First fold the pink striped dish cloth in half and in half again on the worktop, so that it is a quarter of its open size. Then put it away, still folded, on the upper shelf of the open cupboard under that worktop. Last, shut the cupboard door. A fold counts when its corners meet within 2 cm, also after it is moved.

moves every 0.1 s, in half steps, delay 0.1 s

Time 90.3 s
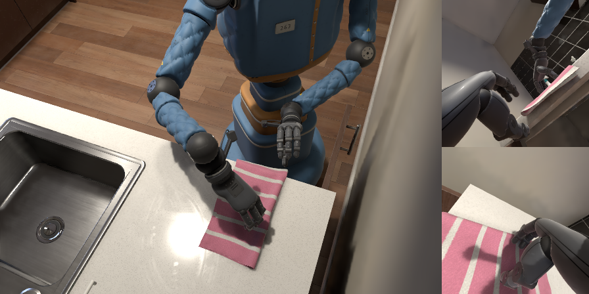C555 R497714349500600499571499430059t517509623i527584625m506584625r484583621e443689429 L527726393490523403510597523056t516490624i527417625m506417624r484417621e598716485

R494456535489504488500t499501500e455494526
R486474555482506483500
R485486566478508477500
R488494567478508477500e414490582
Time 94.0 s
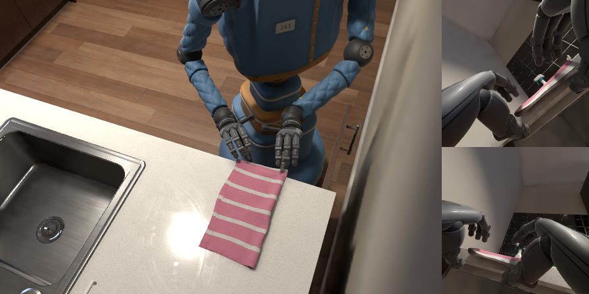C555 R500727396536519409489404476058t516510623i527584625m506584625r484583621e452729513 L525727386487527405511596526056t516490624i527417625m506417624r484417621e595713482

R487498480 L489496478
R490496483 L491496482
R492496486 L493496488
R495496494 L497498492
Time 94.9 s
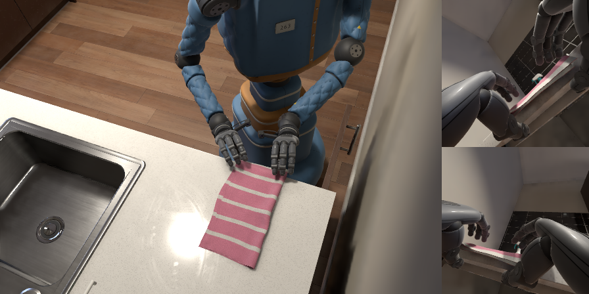C555 R497727390536519409489404476058t516510623i527584625m506584625r484583621e450730508 L522726380487527405511596526056t516490624i527417625m506417624r484417621e586709479

R501490504 L502490503
R502486503t500505500i500495500m500495500r500495500 L501486504t500495500i500505500m500505500r500505500
R502482503t500504500i500495500m500495500r500495500 L501480504t500496500i500505500m500505500r500505500
R501478504t500504500i500495500m500495500r500495500 L502478503t500496500i499505500m500505500r500505500
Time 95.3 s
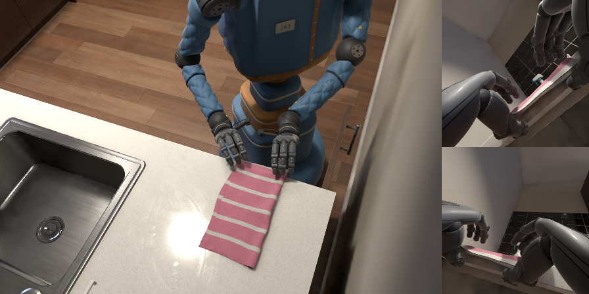C555 R497725391536519409489404476047t517515623i526578625m506579625r485578621e450730508 L522725380487527405511596526046t517485624i526422625m506422624r485422621e587709479

R501478504t500504500i500495500m500495500r500495500 L502476503t500496500i499506500m500505500r500505500
R500478503t500504500i500495500m500495500r500495500 L501476504t500496500i499506500m500505500r500505500
R501480502t500504500i500495500m500495500r500495500 L501480504t500496500i499506500m500505500r500505500
R502484503t500504500i500495500m500495500r500495500 L502486503t500496500i499506500m500505500r500505500
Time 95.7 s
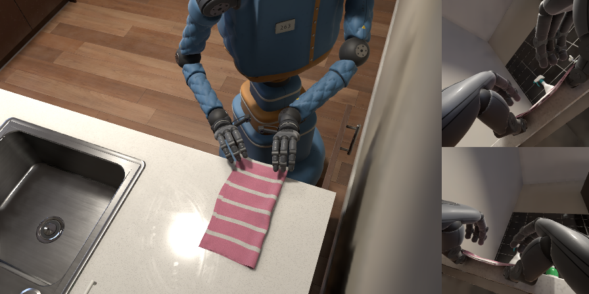C555 R497721391536519409489404476035t517520623i526571625m506571625r485571621e451730510 L522720380488527405511596526033t517480624i526431625m506429624r485429621e590709479

Rt500504500i500495500m500495500r500495500 L502490503t500495500i499506500m500505500r500505500
R502496506t500504500i500495500m500495500r500495500 L501496504t500495500i499506500m500505500r500505500
R502500506t500504500i500495500m500495500r500495500 L502500506t500495500i499506500m500505500r500505500
R502502506t500504500i499495500m500495500r500495500 L502502506t500495500i499507500m500505500r500505500
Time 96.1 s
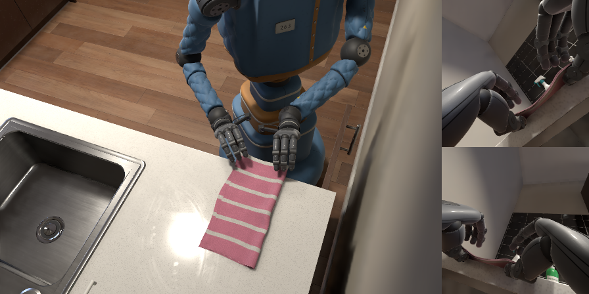C555 R497720391536519409489404476026t517524624i525566625m506566625r486565621e451730510 L522720380488527405511596526022t517475624i525437625m506435624r486434621e591709479

R502504506t500505500i499495500m500495500r500495500 L502502506t500495500i499507500m500505500r500505500
Rt500505500i499494500m500495500r500495500 L502502506t500495500i499507499m500505500r500506500
R502502503t500505500i499494500m500495500r500495500 L502502506t500495500i499507499m500505500r500506500
R504502505t500505500i499494500m500495500r500495500 L504502505t500495500i499506500m500505500r501506500
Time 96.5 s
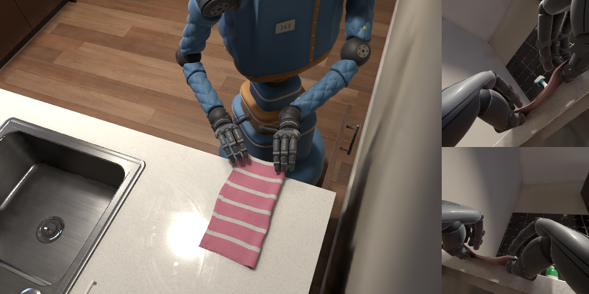C555 R497721392536519408489404476014t517529624i525559625m506560625r486559621e451729510 L523721381488527405511596526009t517469624i524446625m506441625r486441621e591709479

R504502505t500505500i499494500m500495500r500495500 L504504505t500494500i500505500m500505500r501506500
R502504506t500505500i499494500m500494500r500495500 L502504506t500494500i500504499m500505500r501506500
R501504504t500505500i499493499m500494500r500495500 L502502506t500494500m500505500r501506500
R501502504t500505500m500494500r500495500 L502502506m500506499r500505499
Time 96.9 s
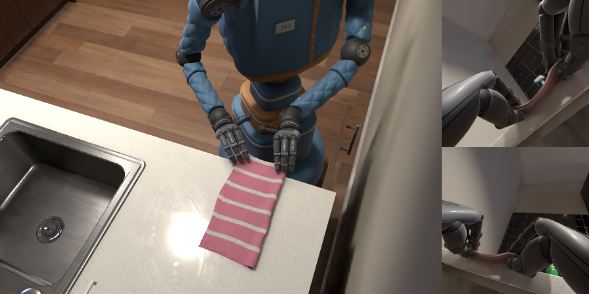C555 R498723392536519409489404476000t517535624i524552625m506552625r487552621e451729511 L523722382487527405511596526000t516466625i524451624m506447625r487450622e591710480

R502502503t500506500m500495500r500495500 Li500502499m500501499
Rt500503499i500498499m500498499 L502500503t501489497i500504499m500502499
R501500504t501509498i500495498m500496498 L502500503t502485495i499506497m500503498
Rt502513496i499492497m500495497 Lt502483495i499508497m500504498
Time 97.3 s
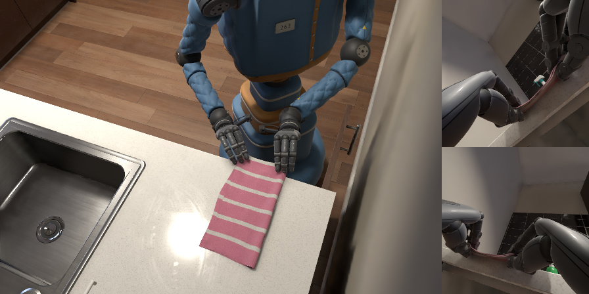C555 R498723393536519408489403476000t516535625i524549624m506550626r487550622e451729511 L523723382487527405511596526000t516465625i524450625m506449625r487452621e591710480

Rt502516495i499492497m500494497r500497498
hold
hold
hold
R500488497504498499500r500498499 L502488499
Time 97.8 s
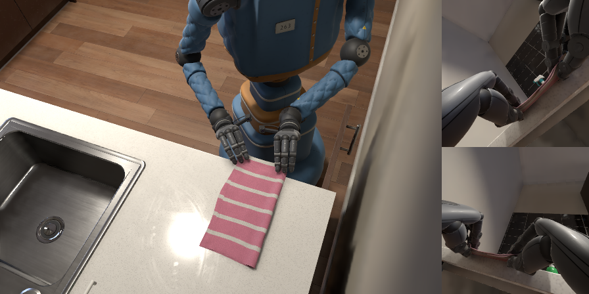C555 R498723393536519408489403476000t516535624i524549625m506550626r487549621e451729511 L523723382487527405511596526000t516464625i524450625m506449625r487452621e591710480

R500476490509496498500 L500476497500498500500
R498460481515492494500t502514496i499493497m500495498 L501460492500494500500
R498444474521490492500 L500448487500492500500
R497434470524486492500 L498438484500492500500
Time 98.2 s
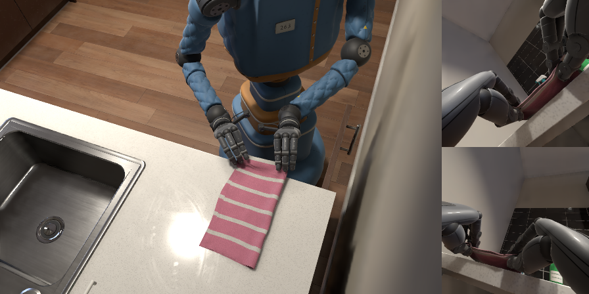C555 R498716388541527413487407465000t516535625i524549624m506549626r487548620e452730509 L523716380491528404510596527000t516464625i524450625m506449625r487452621e591709479

R499432468527484492500t502515495 L498432484500490500500e492478483
R500428470527484492500i499493497 L500430487500490500500e494474479
R502424476525484494500t502516495m500495497 L502426493500490500500e502468476
R506418481522482496500e504506419 L509418498500486500500e508460471
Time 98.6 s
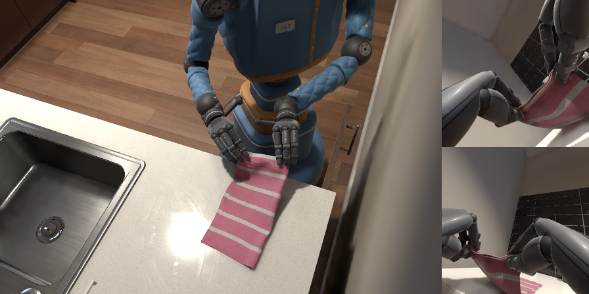C555 R498703382552539424488416448000t516534625i524548624m506549626r487548620e458733502 L523704377497528404508596528000t516464625i524450625m506449625r487452621e590705476

R508412487519480498500e476494405 L510412507502486499500e512456469
R510408490516480501500 L511408512503486500500e514450469
R512406493516480501500 L515406514503484500500e513442468
R514404492514480499500 L516406515502484499500e509438468
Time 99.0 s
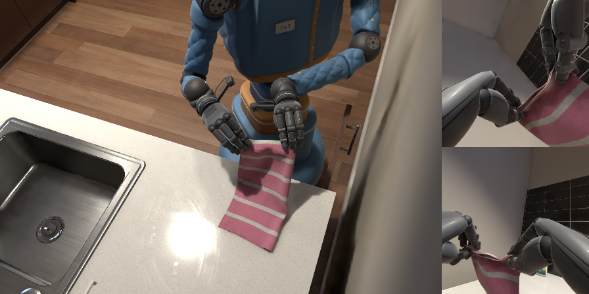C555 R500685379563548439495424436000t516534625i524548624m506549625r487548620e456733483 L526685377507530405505595530000t516464625i524450625m506449625r487452621e593696469

R514406492514478499500 L514406515502486499500e506432471
R512406493514478502500 L514406515503486500500e502424473
R512406493513480500500 L514406515503484500500e498422477
R512410493513480500500 L514410515502486499500e494422479
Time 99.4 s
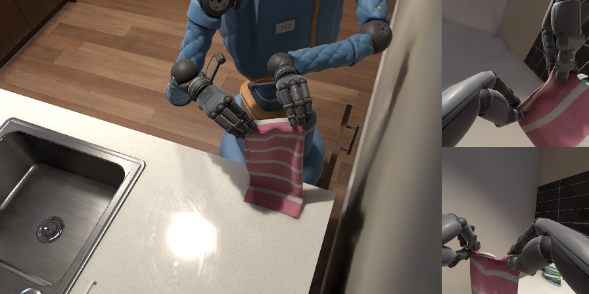C555 R503665378571554455506431427000t516534625i524548624m506549625r487548620e448722459 L529665380518532407502595533000t516464625i524450625m506449625r487452621e595681463

R512418493513482500500 L512418513500488500500e495422484
R509438496510486500500 L511438512500490500500e494432489
R504460499504492499500 L507460510500492500500e495460496
R504478502502496499500 L505478506
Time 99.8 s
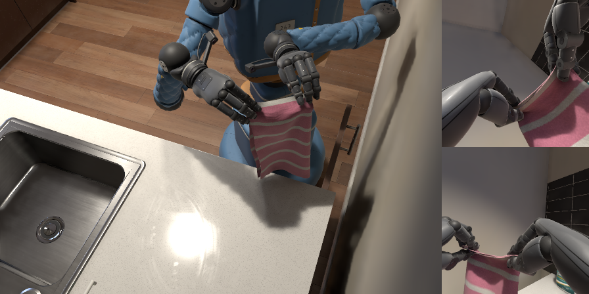C555 R505650376576557469515438423000t516534625i524548624m506549625r487548620e443707442 L532650382526532409500594533000t516464625i524450625m506449625r487452621e595665459

R502490503
L501496502500500500500
hold
L501498504
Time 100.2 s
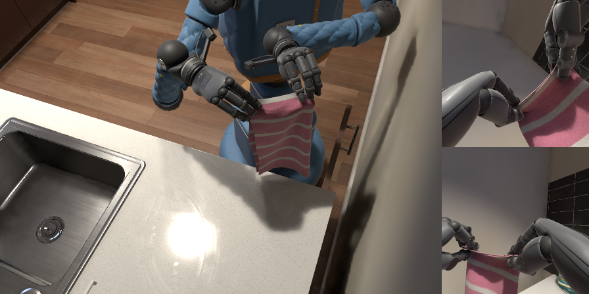C555 R505649376576557470516438423000t516534625i524548624m506549625r487548620e443704440 L532649382527532409500594534000t516464625i524450625m506449625r487452621e594663459

hold
hold
hold
hold
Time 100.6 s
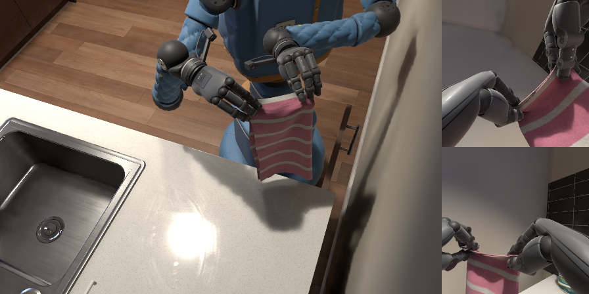C555 R505649376576557470516438423000t516534625i524548624m506549625r487548620e443705440 L532649382527532409500594534000t516464625i524450625m506449625r487452621e594663459

hold
hold
hold
hold
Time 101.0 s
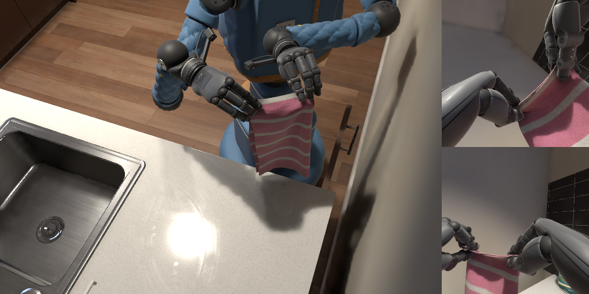C555 R505649376576557470516438423000t516534625i524548624m506549625r487548620e443705440 L532649382527532409500594534000t516464625i524450625m506449625r487452621e594663459

hold
hold
hold
hold
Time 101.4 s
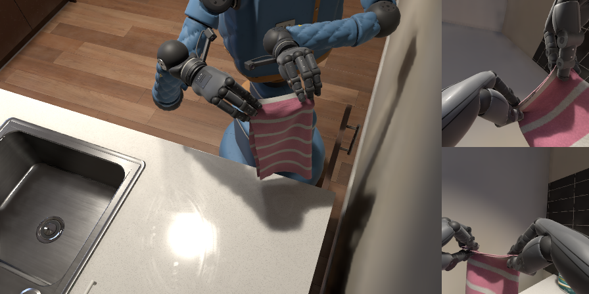C555 R505649376576557470516438423000t516534625i524548624m506549625r487548620e443705440 L532649382527532409500594534000t516464625i524450625m506449625r487452621e594663459

hold
hold
hold
hold
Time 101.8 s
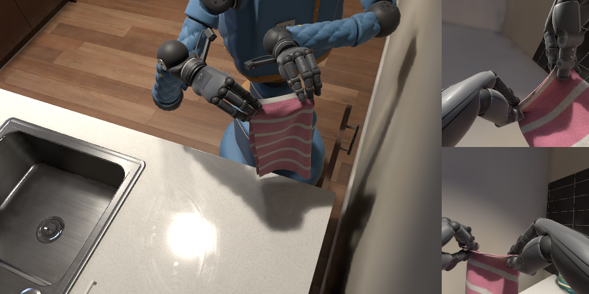C555 R505649376576557470516438423000t516534625i524548624m506549625r487548620e443705440 L532649382527532409500594534000t516464625i524450625m506449625r487452621e594663459

hold
hold
hold
hold
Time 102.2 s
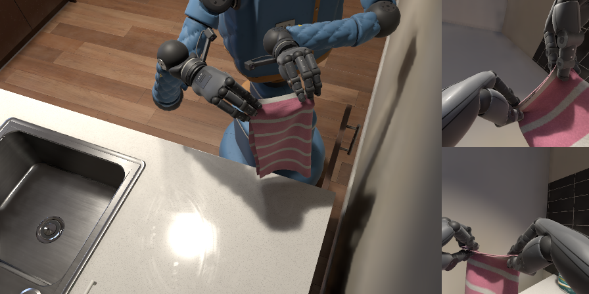C555 R505649376576557470516438423000t516534625i524548624m506549625r487548620e443705440 L532649382527532409500594534000t516464625i524450625m506449625r487452621e594663459

hold
hold
hold
R502502499 L502502499500502500500
R504508492501500502500 L504506492
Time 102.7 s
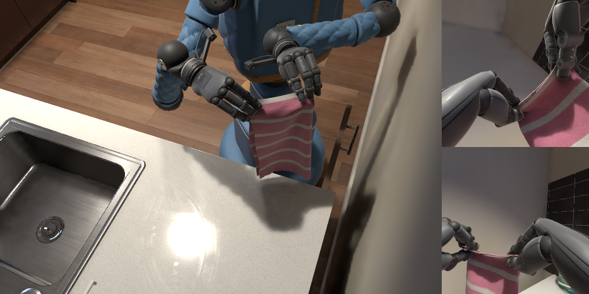C555 R505649376576557470516438423000t516534625i524548624m506549625r487548620e443705440 L532649382527532409500594534000t516464625i524450625m506449625r487452621e594663459

R505516484503500500500 L508516484503502500500
R508522477503500500500 L509522478504504499500
R508528471506500501500 L510526473504506499500
R509528468507500502500 L509528468506508501500
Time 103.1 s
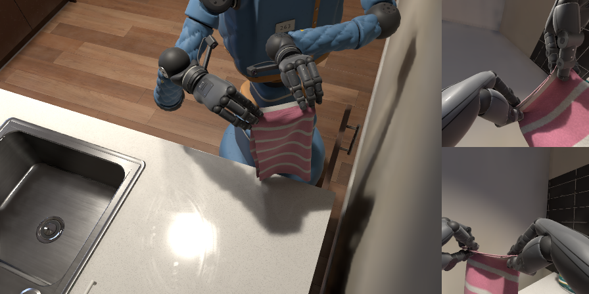C555 R506653372576558471516440422000t516534625i524548624m506549625r487548620e444706441 L533653378525534409501594535000t516464625i524450625m506449625r487452621e595665459

R509526466510500503500 L511530464507510500500
R510528460510500503500 L512528463507512500500e513504500
R512530459511500502500 L513528460510514500500e516500501
R512532459512500503500 L514530459510516500500e514502499
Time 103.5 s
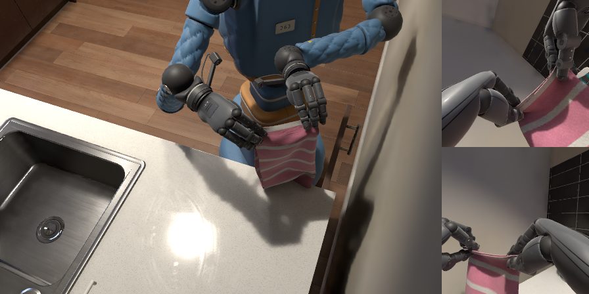C555 R508661363575561476517446417000t516534625i524548624m506549625r487548620e447705438 L535661369518539410504591541000t516464625i524450625m506449625r487452621e598667460

R510534457512500503500 L514534459512516499500
R510536457514500502500 L512536459510516497500
R509538458515500504500 L512538459510518497500
R509540458514502505500 L514540459512518496500
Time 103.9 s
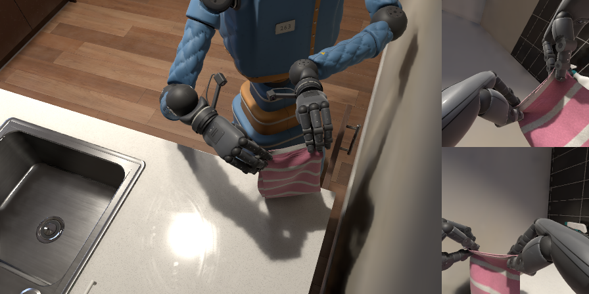C555 R510669353574565483519456412000t516534625i524548624m506549625r487548620e450703434 L536669359507547412511588547000t516464625i524450625m506449625r487452621e600668460

R510540457514502505500 L514540459513518498500
R512540459515500504500 L513540460512516496500
R510538460514500502500 L511538462510516497500
R508534464512500503500 L511532464510514497500
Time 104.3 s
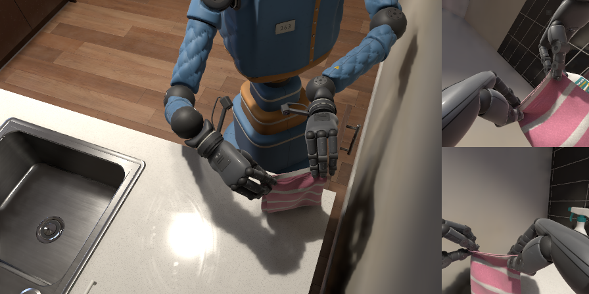C555 R512679343572568491520467408000t516534625i524548624m506549625r487548620e454700430 L539679349498555416520582553000t516464625i524450625m506449625r487452621e598669460

R506524475508500504500 L509522476508512497500
R504514485504500502500 L506512488504508499500
R504504495 L503504498
R501498502500502500500
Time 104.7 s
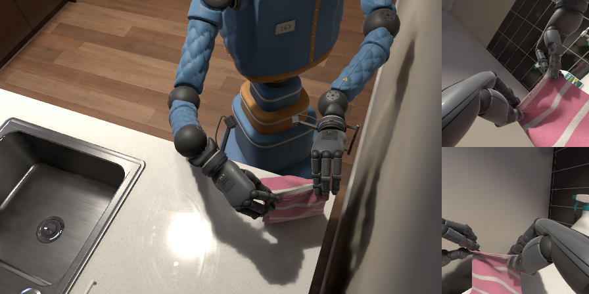C555 R513685338571570495521472406000t516534625i524548624m506549625r487548620e457698428 L540684344492559420525579556000t516464625i524450625m506449625r487452621e595669460

hold
L504496505
hold
hold
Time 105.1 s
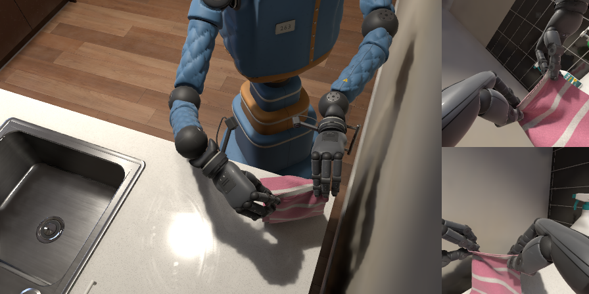C555 R513685338571570495520472406000t516534625i524548624m506549625r487548620e457698428 L540685344492559420525579556000t516464625i524450625m506449625r487452621e595669460

hold
L503496508
hold
L504496505
hold
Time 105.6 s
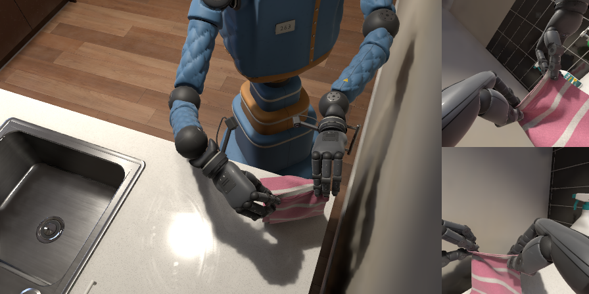C555 R513685338571570495520472406000t516534625i524548624m506549625r487548620e457698428 L540685344492559420525579556000t516464625i524450625m506449625r487452621e595669460

hold
R501494504 L502494506
R500488510497500500500 L500488513497498500500e502492499
R497478520494500499500 L498478521496494501500
R492464533490500497500 L495464536492488503500
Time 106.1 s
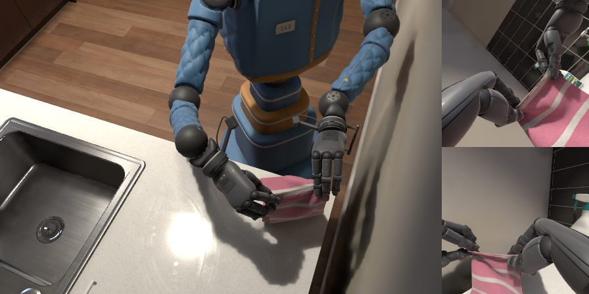C555 R513684338571570494520472406000t516534625i524548624m506549625r487548620e457699428 L540684344493558419524580555000t516464625i524450625m506449625r487452621e596669460

R491454544486500498500 L492456546488484504500
R490446553483500498500 L490450553485482504500
R489442556482500496500 L490448553486480505500
R491442554482500496500 L490446553488480504500e496490498
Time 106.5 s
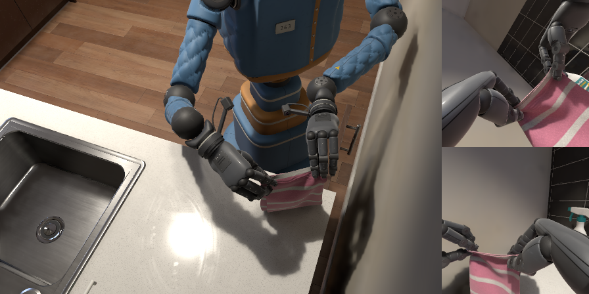C555 R511675346572568487519462409000t516534625i524548624m506549625r487548620e452701432 L538675353500552414517584551000t516464625i524450625m506449625r487452621e601668460

R491446552484500495500 L488448551487480502500
R492450546485498496500 L489452546487482502500
R493452540486498498500 L490456540487484502500
R494458535488500497500 L494460535488486501500
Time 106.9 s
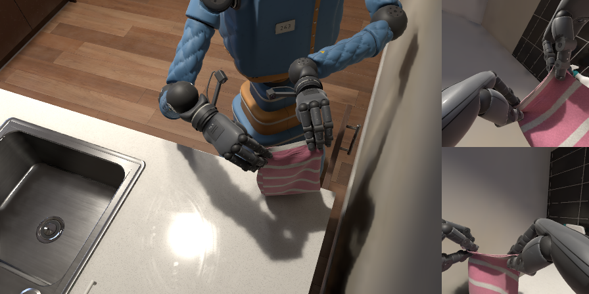C555 R509664357574563478517451415000t516535624i524548624m506549625r487548620e447703436 L536665363512544411507589544000t516464625i524450625m506449625r487452621e599667460

R496462531490500497500 L494466529491488502500
R498472524493500498500 L497474522493490500500
R498480517494500499500 L499482516
R500490510 L500490510497498500500
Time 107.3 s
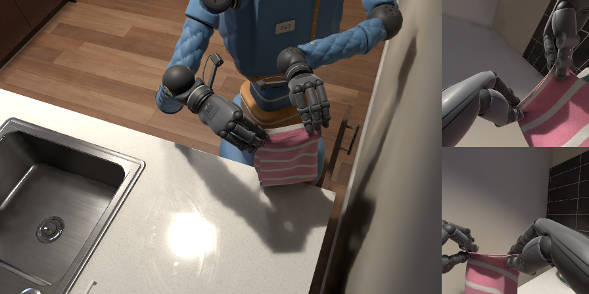C555 R508656363576560473516444419000t516535624i524548624m506548625r487548620e445703437 L535657369520537409502592538000t516464625i524450625m506449625r487452621e596666459

L501494504500498500500
R501496502500498500500
hold
hold
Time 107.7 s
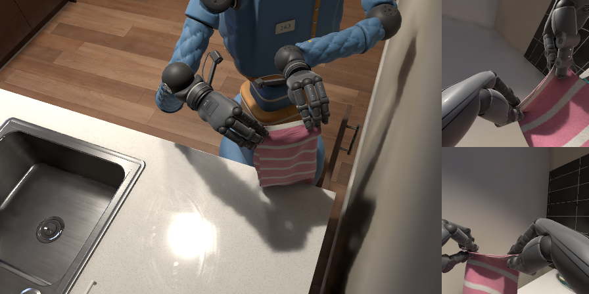C555 R508656363576560473517443420000t516535624i524548624m506548625r487548620e445703437 L535657370521537409502592538000t516464625i524450625m506449625r487452621e596666459

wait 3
R502496503
hold
hold
R501496504
hold
R502498503500502500500 L503498500498500501500
R504500502503504500500 L505500496496500501500e497494500
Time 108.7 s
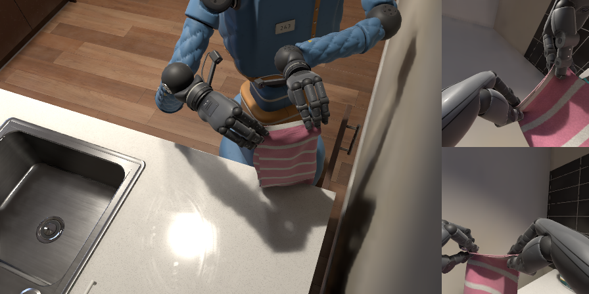C555 R508656363576560473516443419000t516535624i524548624m506548625r487548620e445703437 L535657369521537409502593538000t516464625i524450625m506449625r487452621e596666460

R507502500506508501500 L507506490493500500500e492500499
R510506497508512501500 L511508482490498500500
R514510495511516502500 L514514475488498501500
R514512492511518502500 L516516471488500501500
